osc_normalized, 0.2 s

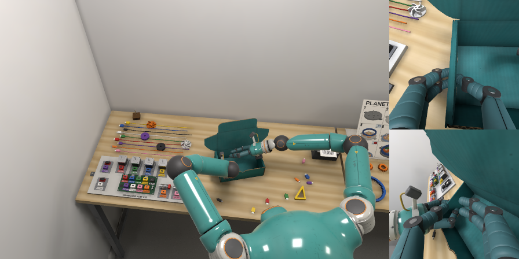R 554 22 113, 30 85 -44, 61 -53 -60, 18, tips 0 -18 145, 12 17 146, -12 17 146. L 538 96 34, 56 2 -83, -9 -99 -8, 3, tips 0 10 143, 12 -11 144, -12 -10 144. Base. Camera -320 407 1406, 63 -15 -76, -26 -96 -3

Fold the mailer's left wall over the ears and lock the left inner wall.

[0.026, 0.051, -0.019, 0.043, 0.020, -0.021, 0.70, 0.000, 0.000, 0.000, 0.000, 0.000, 0.000, 0.000, 0.000, 0.000, 0.000, 0.000, 0.000, 0.000, 0.000, 0.000, 1.00, 0.000, 0.000, 0.000, 0.000, 0.000, 0.000, 0.000, 0.000, 0.000, 0.000, 0.000, 0.000]
